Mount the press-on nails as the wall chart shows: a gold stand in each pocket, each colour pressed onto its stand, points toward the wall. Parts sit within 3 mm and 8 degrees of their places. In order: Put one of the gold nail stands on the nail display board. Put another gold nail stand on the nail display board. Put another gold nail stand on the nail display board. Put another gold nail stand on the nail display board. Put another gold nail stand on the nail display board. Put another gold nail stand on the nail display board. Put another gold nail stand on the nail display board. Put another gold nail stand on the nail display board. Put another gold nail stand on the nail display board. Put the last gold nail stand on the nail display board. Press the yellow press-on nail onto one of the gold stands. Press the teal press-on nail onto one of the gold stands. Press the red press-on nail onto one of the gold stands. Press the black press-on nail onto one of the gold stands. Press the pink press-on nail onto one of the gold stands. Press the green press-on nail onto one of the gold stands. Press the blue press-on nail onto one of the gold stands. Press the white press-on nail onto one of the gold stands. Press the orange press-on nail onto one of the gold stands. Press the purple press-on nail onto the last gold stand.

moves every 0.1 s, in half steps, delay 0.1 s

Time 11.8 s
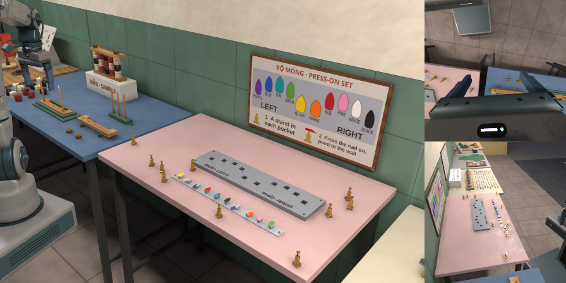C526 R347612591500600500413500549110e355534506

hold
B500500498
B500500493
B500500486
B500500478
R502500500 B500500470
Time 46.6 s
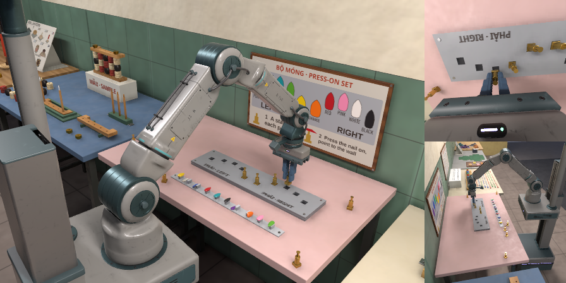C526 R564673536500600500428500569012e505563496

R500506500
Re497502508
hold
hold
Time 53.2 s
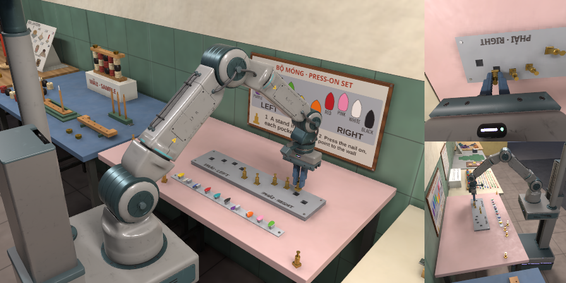C526 R570673526500600500428500569012e508563491

R498508502
R500504500
hold
hold
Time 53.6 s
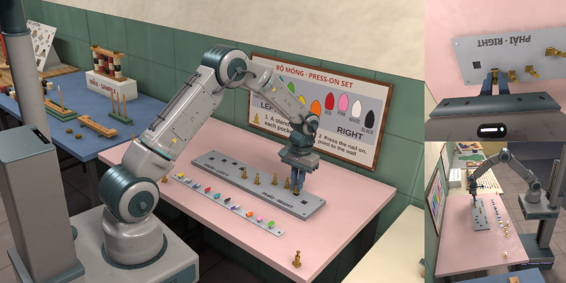C526 R570675527500600500428500569012e508564492

R500504500
R502510498
R500514498
R500514500
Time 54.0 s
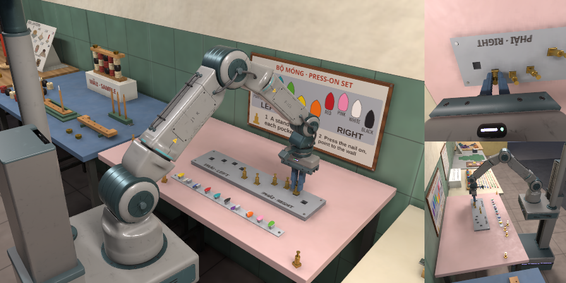C526 R570676526500600500428500569012e509564492

R500512500
R500510500
R500506500
hold
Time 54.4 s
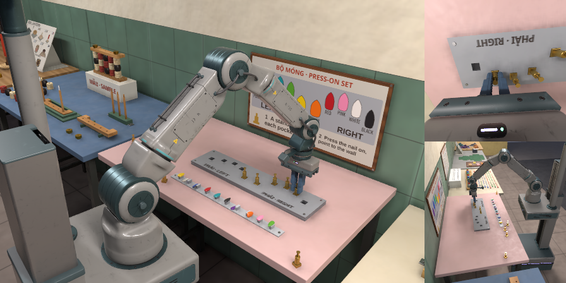C526 R570678526500600500428500569012e509565493

hold
R500506500500500500518
hold
hold
hold
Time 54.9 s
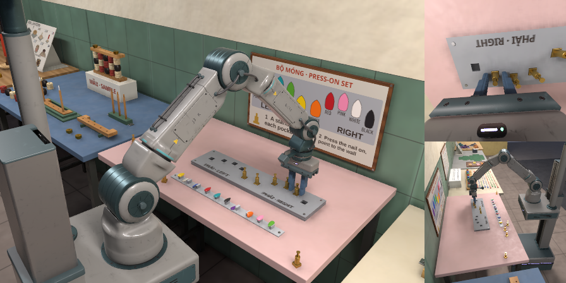C526 R570679526500600500428500569030e510566493

R500486500
R500466500
R498446496
R497432490500502500500e473470486
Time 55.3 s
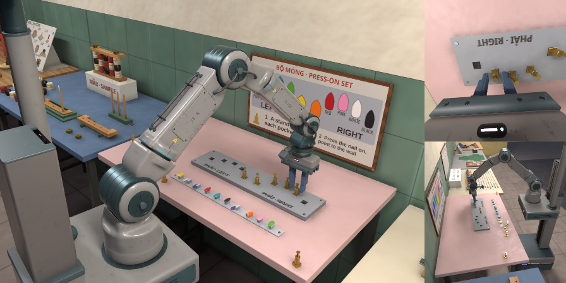C526 R570674526500600500428500569030e509564492

R495440467500504500500e472464477
R490460437500508500500
R484480410500510502500
R481494400500512502500
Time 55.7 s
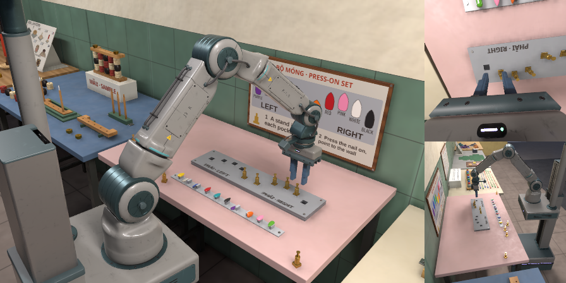C526 R568663517500600500431500572030e503556487

R481500398500512500500
R481502396500512500500
R481502396500512500500
R481502396500512500500
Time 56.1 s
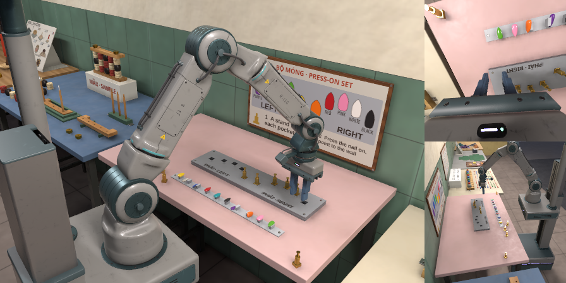C526 R564663495500600501438500578030e499549476

R481502396498512500500
R481504396498512502500
R481504398500512502500
R481506398500514500500
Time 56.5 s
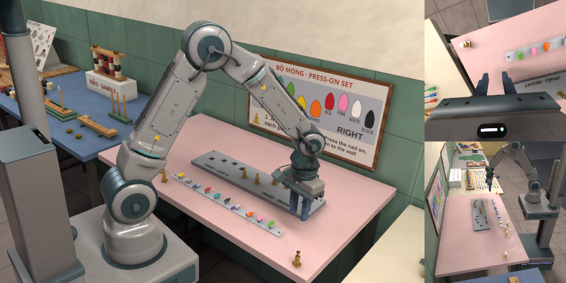C526 R559664472500600500445500584030e497545467

R481510404500512500500
R484514414500510500500
R490518433498508500500
R492520459
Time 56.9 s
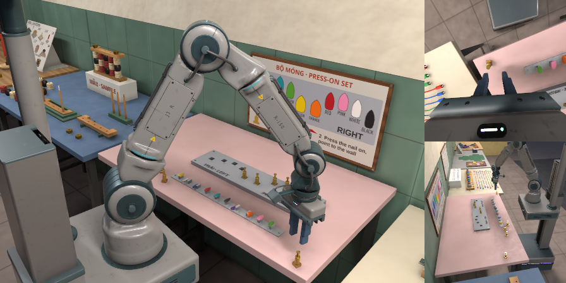C526 R556667453500600501452500588030e496543459

R495518484500502500500
R498514496
R500508498
R500504500
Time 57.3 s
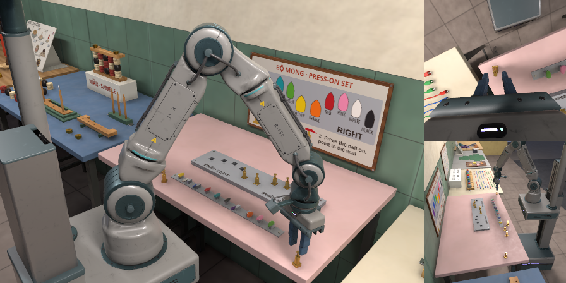C526 R555670449500600500454500589030e498544457

hold
hold
R502516502500496500500
R504532504500494500500
R506540503500494500500
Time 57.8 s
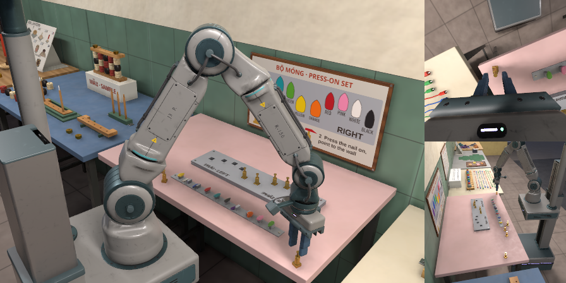C526 R555672449500600500453500588030e500545457

R502536500
R500526500
R500516500
hold
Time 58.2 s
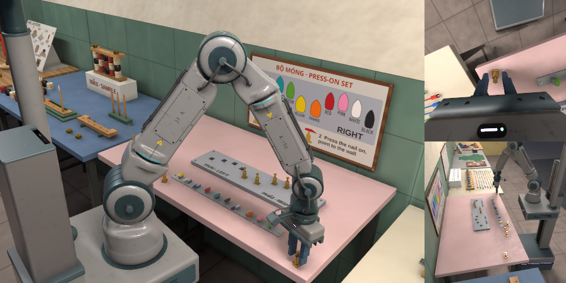C526 R555679450500600500450500587030e505549457

hold
hold
R500500502500500500470
hold
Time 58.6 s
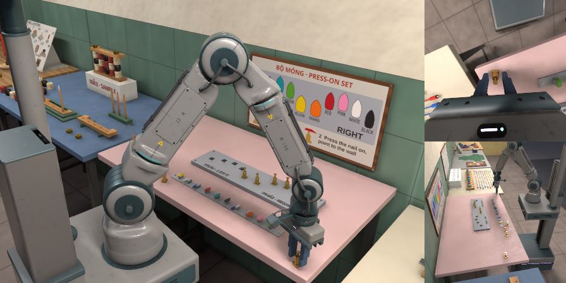C526 R556680450500600500450500587030e506549457

hold
hold
R501492506
R505478516500498500500
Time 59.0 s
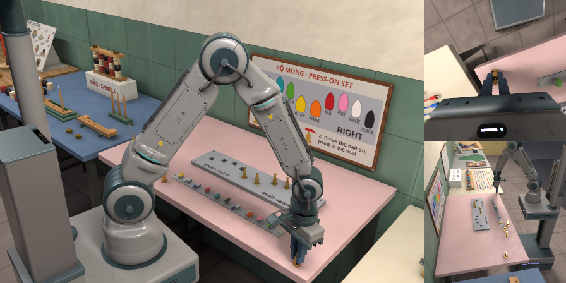C526 R556680450500600500450500587012e506549457

R510468541500494500500
R520470570500492500500
R526478591498488500500
R527486597500488500500
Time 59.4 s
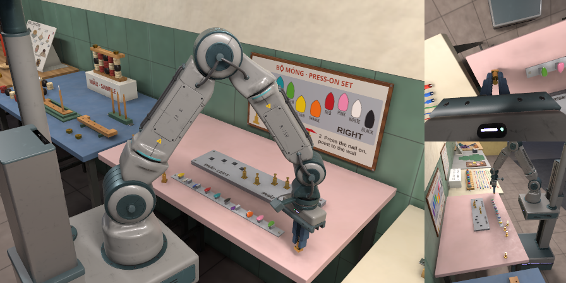C526 R558674458500600500447500585012e503548461

R525490599500488500500
R525490599500488500500
R527492601500488500500
R527492599502488500500
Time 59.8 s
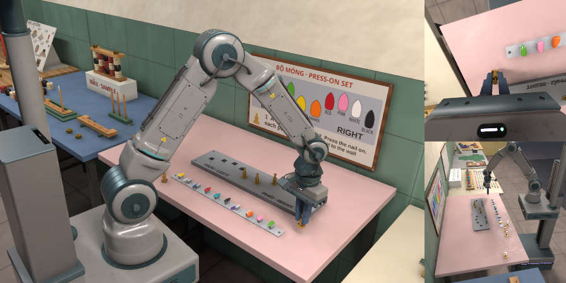C526 R565672482500600500439500579012e503550471

R527494599502488500500
R527494599500488500500
R524500595500488500500e512530549
R523506582500488500500
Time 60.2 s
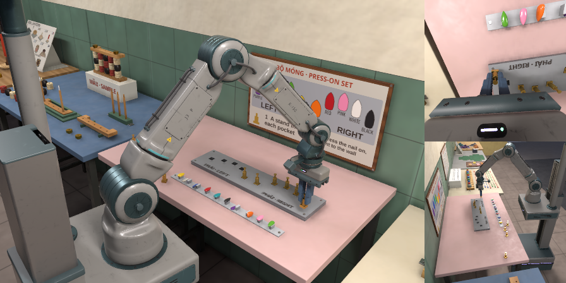C526 R571670503500600500432500573012e506555480

R516510562500492498500
R511516537502496498500
R505516516
R504512504
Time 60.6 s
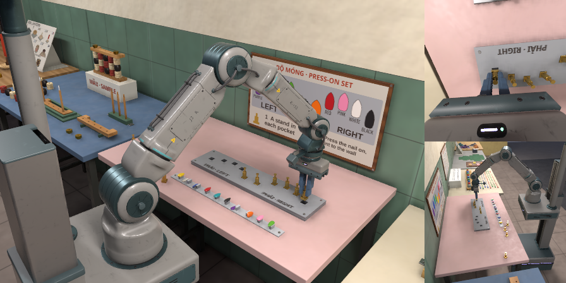C526 R574673515500600500428500569012e509561487

R500506500500500500500
hold
hold
hold
R500506498500498500500
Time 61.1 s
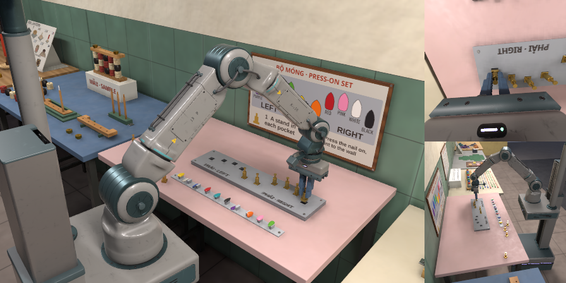C526 R574674515500600500428500569012e510562488

R500512498
R500516498500498500500
R500516500
R500514500
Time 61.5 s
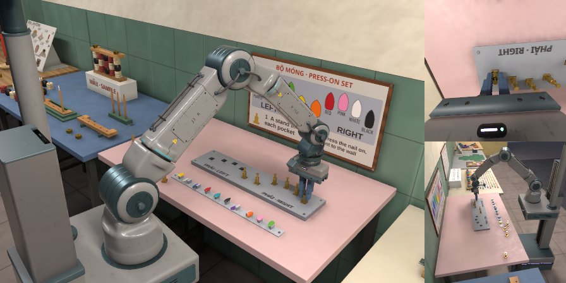C526 R574677515500600500427500569012e511563488

R500510500
hold
hold
R500506500500500500518
hold
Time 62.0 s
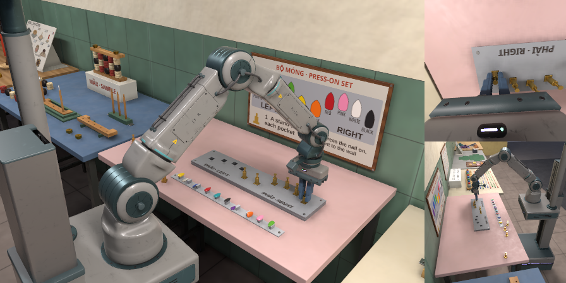C526 R574678515500600500427500568012e511564488

hold
hold
R500486500
R500464500
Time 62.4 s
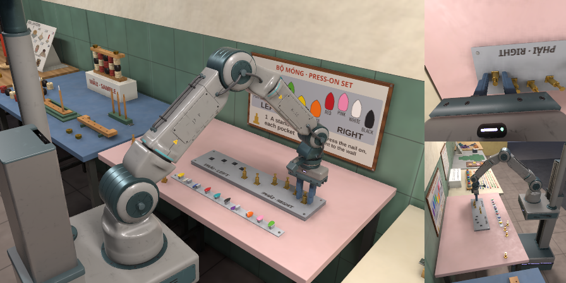C526 R574679515500600500427500568030e511564488

R496440502
R488426503500498500500
R467436511498494500500
R434464520498492500500
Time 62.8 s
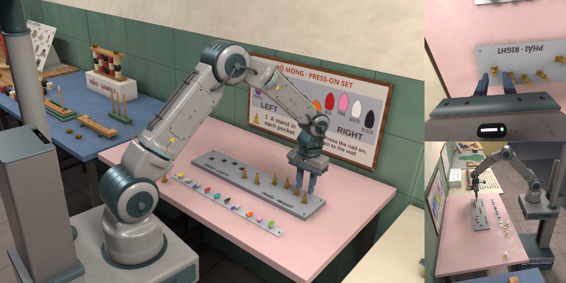C526 R573667515500600501427500568030e507559486

R407488528500488502500
R397498531500486502500
R395500533500486500500
R392502534500486500500
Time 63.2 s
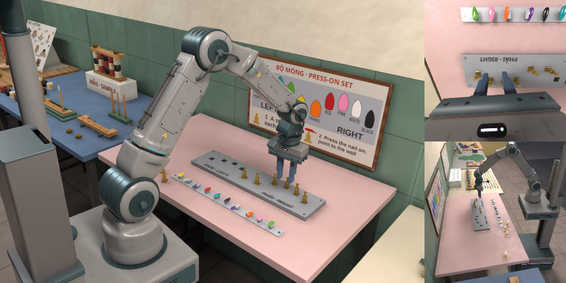C526 R555663520500600500421500562030e495551485

R393502532500486500500
R395502533500486502500
R395502533500486502500
R395502533500486500500
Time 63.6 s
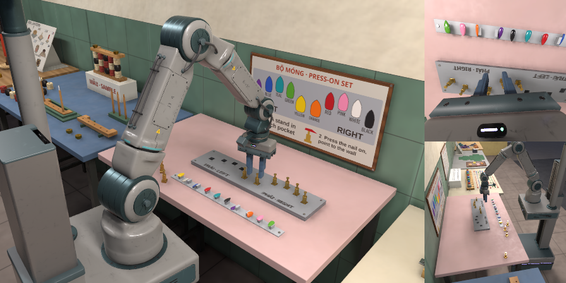C526 R532663528500600500415500553030e484545485

R395502533500486500500
R393502532500486500500
R395502533500486502500
R395502533500486502500
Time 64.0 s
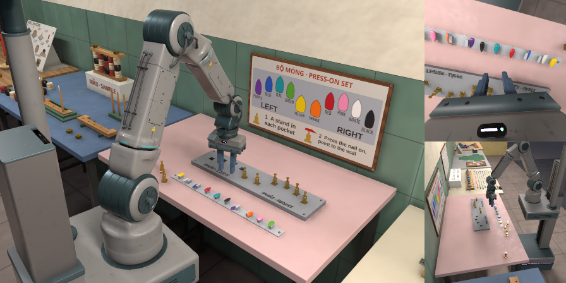C526 R510664535501600500410501544030e474542485

R395502533500486500500
R393502532500486500500
R393502532500486500500
R395504533500486502500
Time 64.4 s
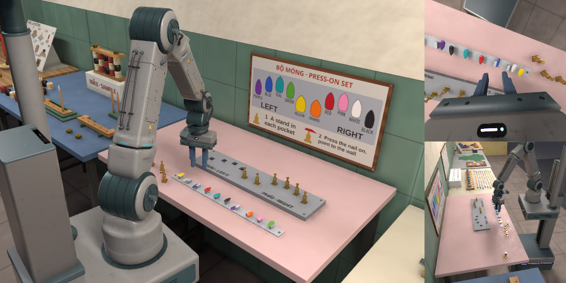C526 R487664542501600500406501534030e466541487

R399508531500488502500
R407512530500488500500
R426518523502490500500
R455520514502494502500
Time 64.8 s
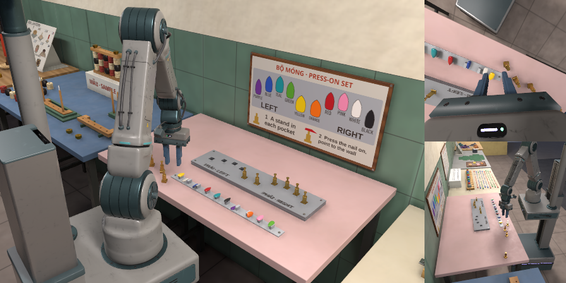C526 R465666549500600500403501525030e459542491

R479518506500498502500
R492514501
R498510500
hold
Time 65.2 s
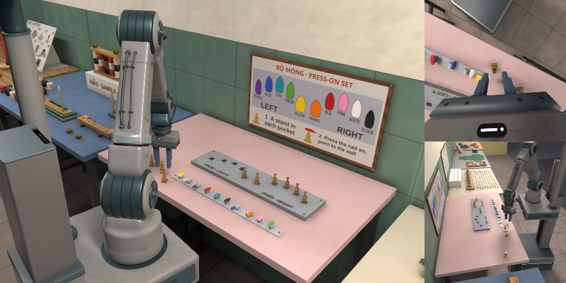C526 R459670551500600500403500523030e457544495

hold
hold
R500516496
R503532492500498500500
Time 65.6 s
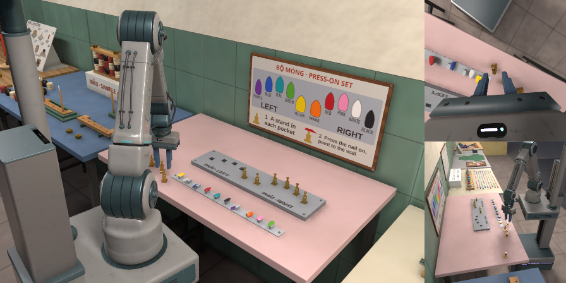C526 R459670551500600500403500523030e457544495

R503540494
R502536498
R500526498
R500514500
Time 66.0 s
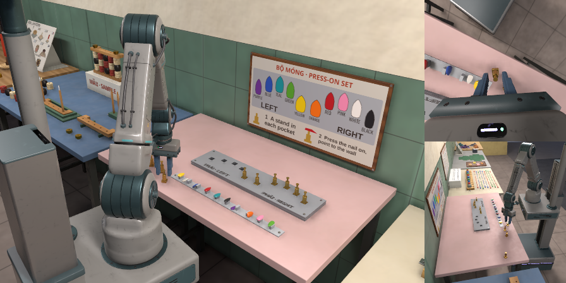C526 R459678550500600500402500522030e458547500

R500506498
R500502500
hold
hold
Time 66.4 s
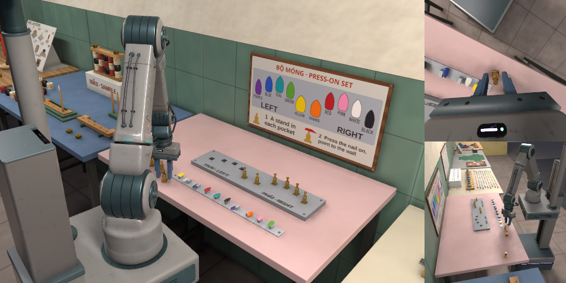C526 R459680550500600500402500522030e458548502

R500500500500500500470
hold
hold
hold
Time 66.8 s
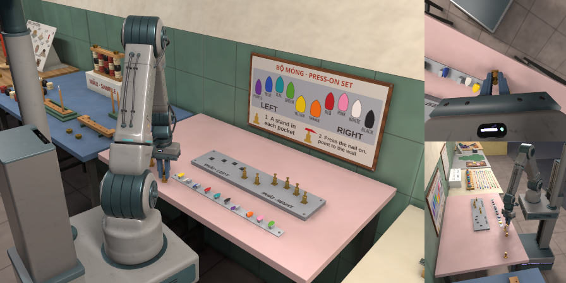C526 R459680550500600500402500522012e458548502

R502496500
R506476501500502500500
R518454504500504500500
R547446510500510500500
R577450519500518500500
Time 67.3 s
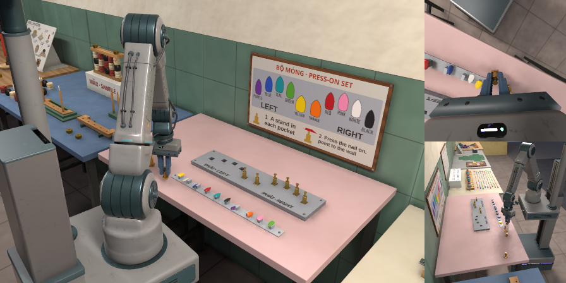C526 R461675550500600500403500523012e458546498

R598466525500522500500
R606482526500524500500e529510509
R608492526500524500500
R608496526500524498500
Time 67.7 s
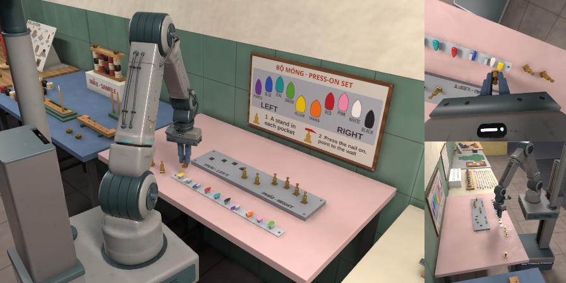C526 R480667555500600500407499538012e465546496

R610498526500524498500
R610498528500524500500
R608500528500524500500
R606504526500524500500
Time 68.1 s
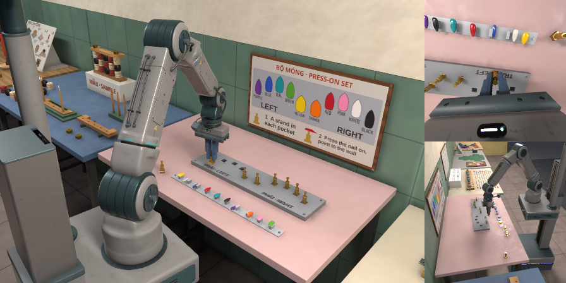C526 R503667561500600500416500554012e474551501

R598514523500522498500
R585524520502520498500
R555528515502512500500
R528528507500506500500
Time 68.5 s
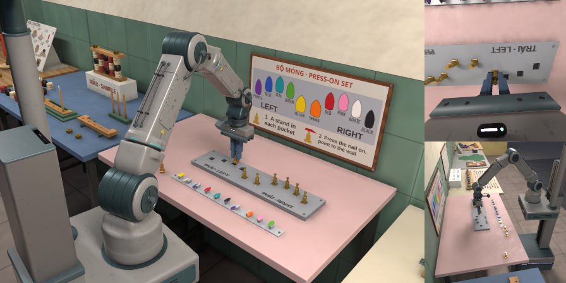C526 R524669566500600500426500567012e484559508

R508522503
R502512500
hold
R500502498
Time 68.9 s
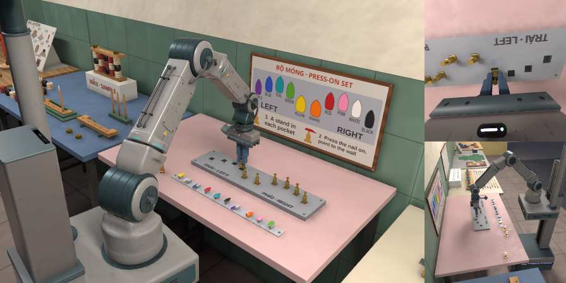C526 R528674567500600500427500569012e486563510

hold
hold
R500504500
R500510498
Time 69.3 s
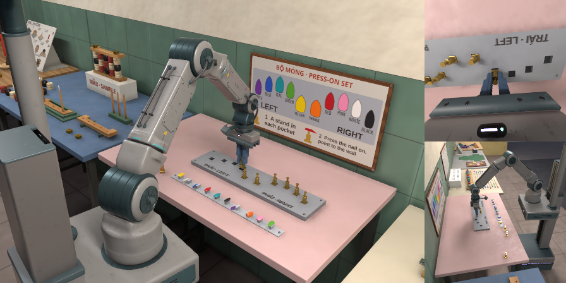C526 R528674567500600500427500569012e486563510

R500516498
R500516500
R498512500
R500508500
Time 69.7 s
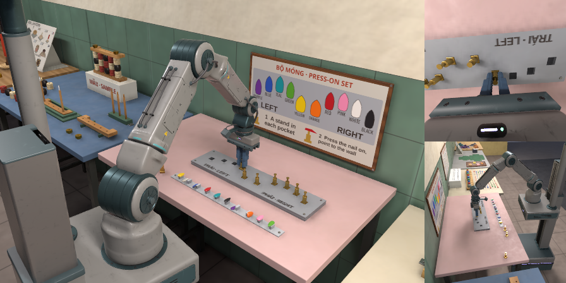C526 R528677566500600500427500569012e487565511

R500506500
hold
hold
R500506500500500500518
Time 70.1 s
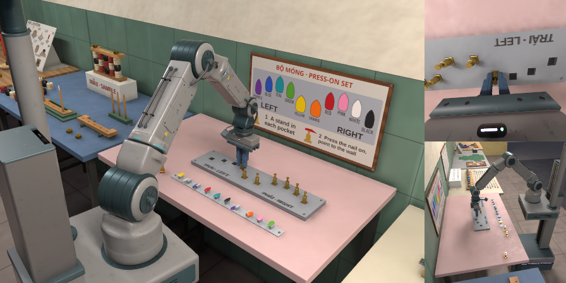C526 R528678566500600500427500569012e487565511

hold
hold
hold
R500486498
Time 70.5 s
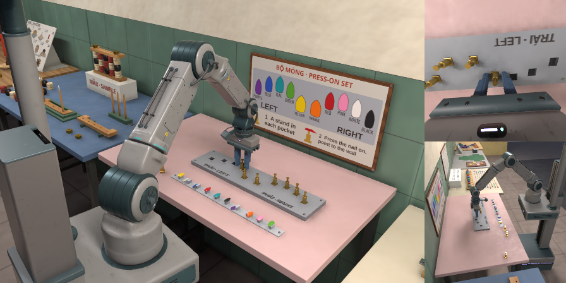C526 R528679567500600500427500569030e487565512

R500464500
R496444500
R486432499500504500500
R464442499500510500500
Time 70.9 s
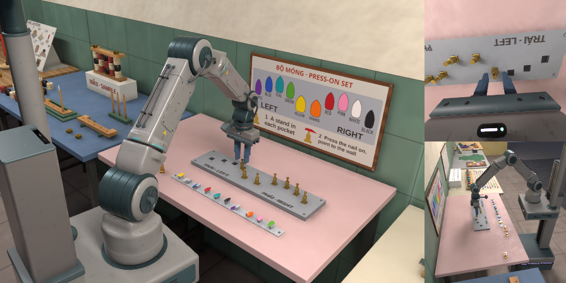C526 R527670566500600500428500569030e486562509

R428466499500518500500
R401488501500524500500
R392498500500528500500
R392504498500528500500
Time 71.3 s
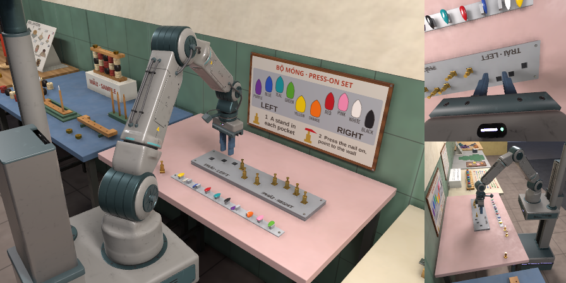C526 R511664567500600501438500579030e476555505

R392506498500528500500
R390508500498528500500
R392506500498528500500
R392508498500528502500
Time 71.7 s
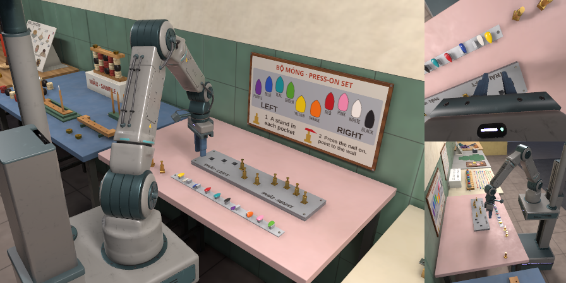C526 R488665567501600500457500590030e463551504

R392508498502528502500
R396508499500528500500
R404510499500526500500
R422512499500520500500
